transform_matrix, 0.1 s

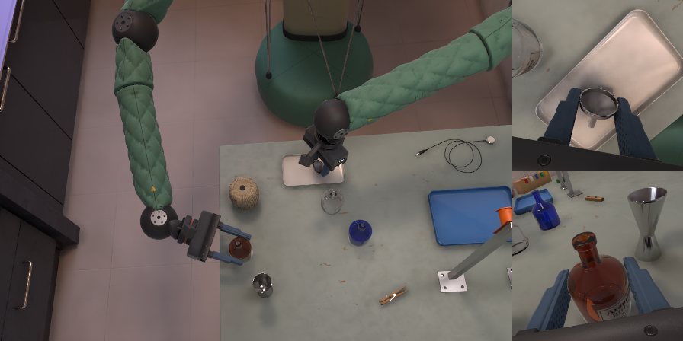R 1066 -147 848, 20 94 -27, 98 -21 0, 54. L 832 31 837, 8 -11 -99, -77 -64 1, 36. Camera 1368 11 1998, -40 -11 -91, -8 99 -9
right matrix: 0.060 0.978 0.198 1.066 0.266 -0.207 0.941 -0.147 0.962 -0.004 -0.273 0.848; gripper: 0.054
left matrix: 0.638 -0.765 0.084 0.832 -0.757 -0.644 -0.112 0.031 0.140 0.008 -0.990 0.837; gripper: 0.036

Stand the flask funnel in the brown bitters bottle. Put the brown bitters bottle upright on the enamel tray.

right matrix: 0.058 0.979 0.196 1.045 0.267 -0.205 0.942 -0.133 0.962 -0.003 -0.273 0.886; gripper: 0.044
left matrix: 0.609 -0.783 0.125 0.831 -0.766 -0.622 -0.164 0.031 0.207 0.004 -0.978 0.879; gripper: 0.027
